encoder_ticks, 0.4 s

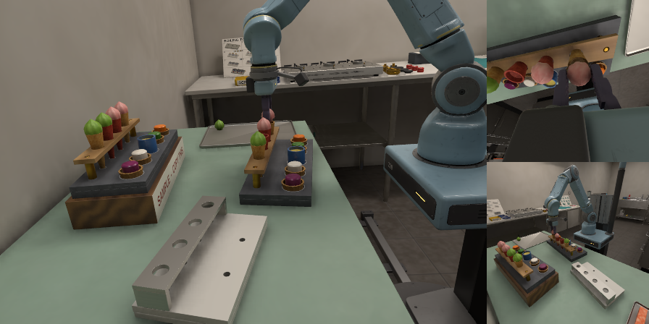R joints 25 27 32 111 -33 56 11, 516 -6 983, -1 0 -100, -16 -99 0, 31. Torso joints 508. Base. Camera 529 814 1186, 6 -93 -37, -100 -4 -8
2335,2353,2413,3307,1668,2685,2174,31,508,0,0,2048

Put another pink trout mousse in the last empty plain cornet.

2327,2366,2404,3316,1665,2661,2191,28,508,0,0,2048
